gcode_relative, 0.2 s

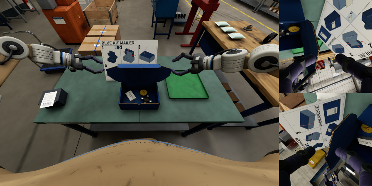R 494 -212 265, 57 62 -54, -76 15 -63, 34, tips 0 -26 146, 0 25 146. L 525 204 249, 37 -73 -57, 93 28 25, 33, tips 0 25 146, 0 -24 147. Base. Head -2 56. Camera 87 -3 614, 55 -2 -83, -4 -100 0

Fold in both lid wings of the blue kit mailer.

T1 G91 G1 X9.5 Y-15.7 Z-7.6 A5.6 B10.9 C-2.6 S34.4
T2 G91 G1 X-0.2 Y-0.3 Z0.2 A0.0 B0.0 C0.0 S33.7
